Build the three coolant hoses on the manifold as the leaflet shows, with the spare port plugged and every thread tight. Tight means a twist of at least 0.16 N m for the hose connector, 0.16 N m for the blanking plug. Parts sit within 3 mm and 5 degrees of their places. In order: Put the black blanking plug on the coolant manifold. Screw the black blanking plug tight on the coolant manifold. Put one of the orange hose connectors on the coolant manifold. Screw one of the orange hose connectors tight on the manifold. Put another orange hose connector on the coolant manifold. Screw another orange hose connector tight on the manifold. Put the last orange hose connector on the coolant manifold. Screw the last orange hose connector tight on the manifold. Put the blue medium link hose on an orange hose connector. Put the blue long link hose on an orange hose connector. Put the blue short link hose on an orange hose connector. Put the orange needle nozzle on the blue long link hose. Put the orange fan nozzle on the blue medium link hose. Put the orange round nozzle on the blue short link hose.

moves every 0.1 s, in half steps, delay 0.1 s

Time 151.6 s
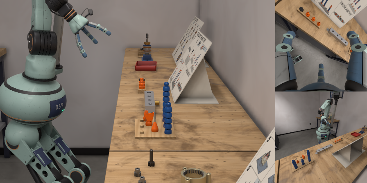C515 R454575756567575503512493401142t500418647i571541647m429541647e380494827

hold
B500499501
B501496503
B502492505
B503488508
B503484511
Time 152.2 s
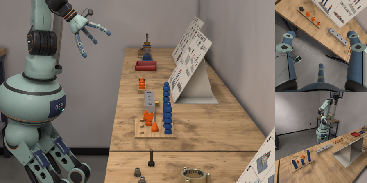C515 R454575754566575504513493401142t500418647i571541647m429541647e379494824

B504481514
B505478517
B506475519
B507472520
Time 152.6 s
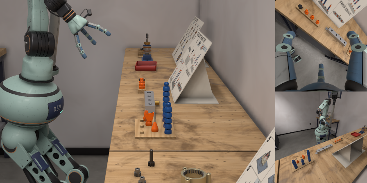C515 R454575748566575507518493402142t500418647i571541647m429541647e376494813

B508469521
B508467524
B508465525
B509464526
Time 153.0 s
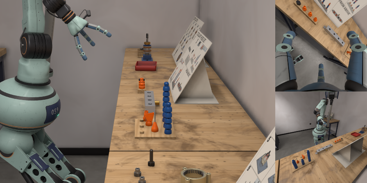C515 R454575738566575511525493403142t500418647i571541647m429541647e372494797

B509464527
B509463527
B509462527
B509462527
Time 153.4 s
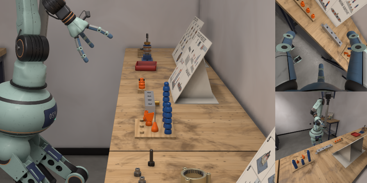C515 R456575727564575517533493406142t500418647i571541647m429541647e369494779

B509464526
B509465526
B508466525
B507468523
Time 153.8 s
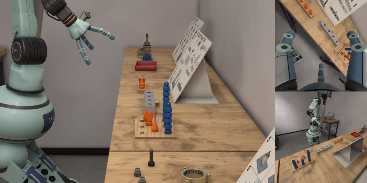C515 R459575715563575522540493409142t500418647i571541647m429541647e368494761

B507470521
B507472520
B506475518
B505479516
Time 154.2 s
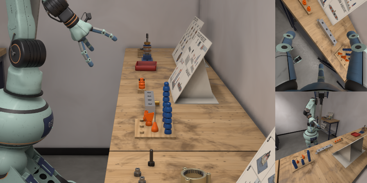C515 R462575706561575526546493411142t500418647i571541647m429541647e368494746

B504482513
B503485511
B503489508
B502493505
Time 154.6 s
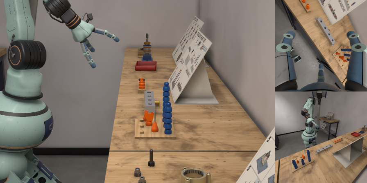C515 R463575701560575528549493413142t500418647i571541647m429541647e368494739

hold
hold
hold
hold
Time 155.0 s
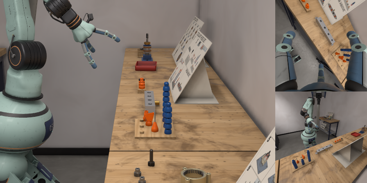C515 R464575701560575529550493414142t500418647i571541647m429541647e368494738

hold
R497502510497490501500t500509500i492495500m508495500
R493506523493478501500t500512500i490494500m510494500
R491510538487460500500t500511500i491495500m510495500
